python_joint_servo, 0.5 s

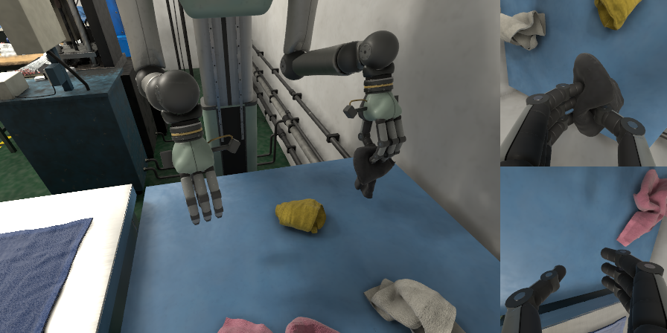R joints 1 2 -14 110 -9 -88 14, 523 -130 982, 37 6 -93, 92 14 37, 50, tips 0 -35 145, 23 32 146, 0 33 147, -23 33 146. L joints -9 -3 10 125 -1 -93 0, 463 296 1010, 37 5 -93, -91 -16 -37, 11, tips 0 13 144, 23 -9 146, 0 -16 147, -23 -11 146. Torso joints 936. Base. Camera 904 -98 1378, -77 14 -62, 19 98 -2
right.servo_j([0.009, 0.034, -0.242, 1.926, -0.155, -1.544, 0.250])
right.gripper.move(0.050)
right.move_thumb(0.000, -0.035, 0.145)
right.move_index(0.023, 0.032, 0.146)
right.move_middle(0.000, 0.033, 0.147)
right.move_ring(-0.023, 0.033, 0.146)
left.servo_j([-0.165, -0.056, 0.183, 2.176, -0.021, -1.622, -0.001])
left.gripper.move(0.011)
left.move_thumb(0.000, 0.013, 0.144)
left.move_index(0.023, -0.009, 0.146)
left.move_middle(0.000, -0.016, 0.147)
left.move_ring(-0.023, -0.011, 0.146)
torso.move(0.936)
base.move(0.000, 0.000, 0.000)

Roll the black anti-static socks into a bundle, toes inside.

right.servo_j([0.012, 0.035, -0.247, 1.923, -0.154, -1.544, 0.253])
right.move_index(0.023, 0.033, 0.146)
right.move_middle(0.000, 0.033, 0.146)
left.servo_j([-0.163, -0.059, 0.187, 2.173, -0.021, -1.621, -0.005])
left.gripper.move(0.000)
left.move_thumb(0.000, 0.005, 0.141)
left.move_index(0.023, -0.007, 0.145)
left.move_middle(0.000, -0.008, 0.145)
left.move_ring(-0.023, -0.009, 0.145)
base.move(0.000, 0.001, 0.000)
